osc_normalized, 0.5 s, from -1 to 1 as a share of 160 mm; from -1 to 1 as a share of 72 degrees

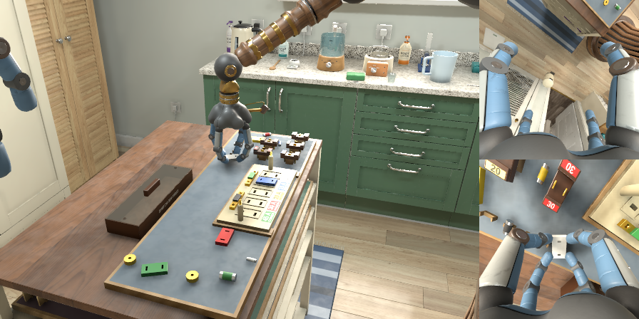R 712 -323 47, 0 0 -100, 7 100 0, 44, tips 0 -32 178, 32 1 179, 1 32 178, -32 -1 178. L 522 552 510, 0 0 -100, 0 -100 0, 195, tips 0 110 179, 110 0 179, 0 -110 179, -110 0 179. Base. Camera 92 719 664, 44 -77 -46, -87 -48 -2

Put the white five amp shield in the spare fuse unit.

[-0.143, 0.036, 0.415, 0.003, -0.001, 0.573, 0.71, 0.000, 0.000, 0.000, -0.006, -0.007, 0.000, 0.000, 0.000, 0.000, 0.003, 0.007, 0.000, 0.000, 0.000, 0.000, 0.000, 0.000, 0.000, -1.00, 0.000, 0.000, 0.000, 0.000, 0.000, 0.000, 0.000, 0.000, 0.000, 0.000, 0.000, 0.000, 0.000, 0.000, 0.000]
